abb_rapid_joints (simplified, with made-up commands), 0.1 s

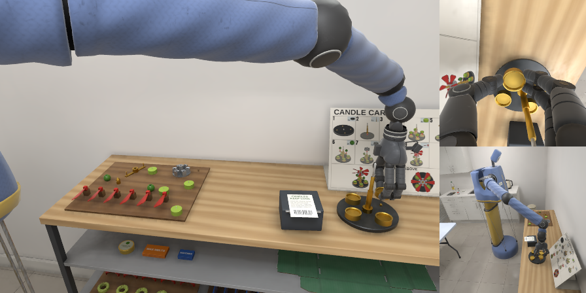R joints 84 40 -127 32 -61 30 -112, 896 -755 77, 0 0 -100, -92 -40 0, 36, tips 0 -29 175, 15 29 177, -15 29 178. Torso joints 902. Base. Camera -92 -703 638, 80 43 -41, 45 -89 -5
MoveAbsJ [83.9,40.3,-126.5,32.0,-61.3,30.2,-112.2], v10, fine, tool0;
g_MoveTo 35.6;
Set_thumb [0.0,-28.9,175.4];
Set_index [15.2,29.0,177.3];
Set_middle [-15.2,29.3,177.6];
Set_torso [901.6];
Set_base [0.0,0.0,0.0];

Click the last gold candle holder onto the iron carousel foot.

MoveAbsJ [83.0,40.0,-126.3,31.2,-60.3,30.2,-112.0], v80, fine, tool0;
g_MoveTo 20.9;
Set_thumb [0.0,-0.4,163.6];
Set_index [15.2,5.2,169.3];
Set_middle [-15.2,3.5,168.7];
Set_base [0.1,0.0,0.0];
